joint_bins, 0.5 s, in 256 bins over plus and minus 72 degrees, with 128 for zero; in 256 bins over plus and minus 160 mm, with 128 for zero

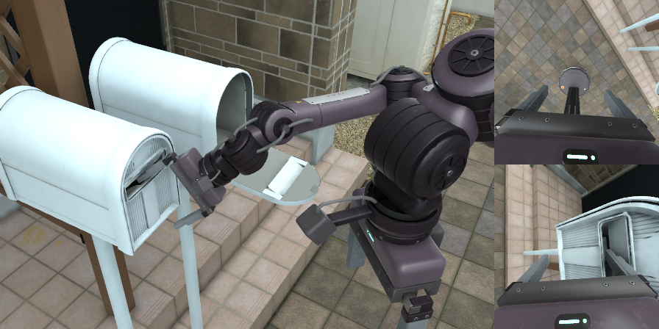R joints 37 69 -37 91 -35 -33 20, 661 -468 1143, 78 -20 -59, 48 -43 77, 110. L joints 147 5 -116 86 -77 57 164, 444 -3 1370, 0 0 -100, 0 -100 0, 110. Torso joints 890. Camera 656 298 1835, -17 -76 -63, -98 22 0

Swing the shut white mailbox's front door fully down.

117 133 123 132 155 132 118 255 128 128 128 129 128 128 128 255 128
